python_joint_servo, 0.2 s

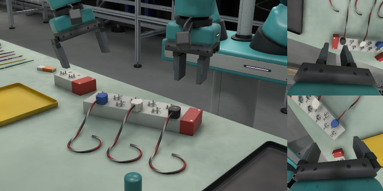R joints -10 46 89 -1 51 -52, 661 -130 143, -10 31 -95, 88 -41 -23, 94. L joints -14 43 100 -28 45 42, 647 148 149, 0 0 -100, 13 -99 0, 36. Camera 1297 489 403, -76 -53 -38, -58 82 1
right.servo_j([-0.174, 0.808, 1.553, -0.020, 0.884, -0.905])
right.gripper.move(0.094)
left.servo_j([-0.238, 0.750, 1.747, -0.484, 0.790, 0.741])
left.gripper.move(0.036)

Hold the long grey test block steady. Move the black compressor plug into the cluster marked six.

right.servo_j([-0.195, 0.837, 1.525, 0.036, 0.920, -1.075])
left.servo_j([-0.249, 0.763, 1.775, -0.500, 0.758, 0.794])
